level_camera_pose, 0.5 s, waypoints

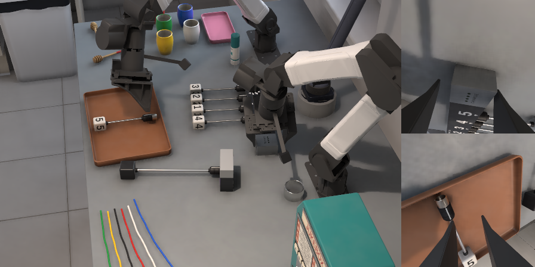R -156 1053 1320, -10 89 -45, 17 -42 -89, 34. L 145 1084 1210, -1 91 42, -100 1 -4, 69. Camera 1115, -1 66 75, 100 2 0
R461763580490589455517458411034 L536771553499591542400501496069

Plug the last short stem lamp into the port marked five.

R449766580488589456522459412034
